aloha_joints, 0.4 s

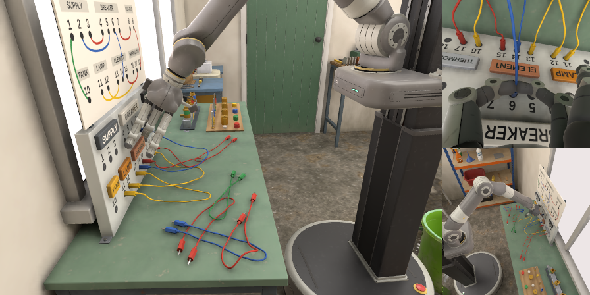R joints -14 45 -7 92 -16 14 -73, 802 95 167, 55 -2 -84, -2 100 -4, 0, tips 0 -12 155, 30 110 168, 0 8 157, -30 107 171. Torso joints 819. Camera 623 925 479, -5 -91 -41, -100 8 -4
[-0.250, 0.779, -0.114, 1.598, -0.278, 0.240, -1.266, 0.00, 0.000, -0.012, 0.155, 0.030, 0.110, 0.168, 0.000, 0.008, 0.157, -0.030, 0.107, 0.171, 0.819]

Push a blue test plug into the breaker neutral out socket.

[-0.266, 0.738, -0.125, 1.651, -0.279, 0.224, -1.252, 0.18, 0.000, -0.028, 0.159, 0.030, 0.125, 0.157, 0.000, 0.023, 0.160, -0.030, 0.119, 0.162, 0.819]
